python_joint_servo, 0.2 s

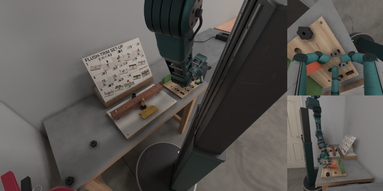R joints 106 24 62 11 -47 162, -40 -484 44, 0 0 -100, 5 100 0, 29, tips 0 -23 136, 20 11 136, -19 11 136. Torso joints 828. Base. Camera 17 343 709, 27 -63 -72, -94 -35 -5
arm.servo_j([1.846, 0.416, 1.084, 0.200, -0.821, 2.833])
arm.gripper.move(0.029)
arm.move_thumb(0.000, -0.023, 0.136)
arm.move_index(0.020, 0.011, 0.136)
arm.move_middle(-0.019, 0.011, 0.136)
torso.move(0.828)
base.move(0.000, 0.000, 0.000)

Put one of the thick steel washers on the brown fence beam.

arm.servo_j([1.844, 0.422, 1.039, 0.183, -0.778, 2.862])
arm.gripper.move(0.028)
arm.move_thumb(0.000, -0.022, 0.136)
arm.move_middle(-0.020, 0.011, 0.136)
